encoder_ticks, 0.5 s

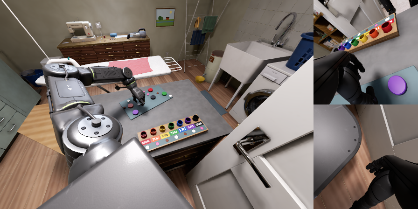R joints 1 14 -108 22 -36 -18 141, 41 -261 355, -49 -8 -87, 87 -2 -48, 81, tips 13 -10 103, 18 89 104, 3 90 105, -11 90 102, -24 88 86. L joints 66 96 -90 87 134 -70 -103, 335 492 861, -1 -1 -100, -20 98 -1, 21, tips 14 -16 91, 14 -62 91, 5 -36 62, -8 -33 56, -18 -32 50. Torso joints 692. Base. Head 48 47. Camera 104 61 1363, 46 51 -73, 74 -67 0
2054,2212,817,2293,1643,1848,3655,81,13,-10,103,18,89,104,3,90,105,-11,90,102,-24,88,86,2801,3135,1022,3040,3571,1247,876,21,14,-16,91,14,-62,91,5,-36,62,-8,-33,56,-18,-32,50,692,0,0,2048,2596,2580

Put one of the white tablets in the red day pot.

2054,2212,817,2292,1642,1848,3657,81,13,-10,103,18,89,104,3,90,105,-11,90,102,-24,88,86,2762,3034,1002,2809,3645,1264,820,18,14,-17,91,14,-61,92,5,-36,62,-8,-34,56,-18,-33,50,692,0,0,2048,2595,2580
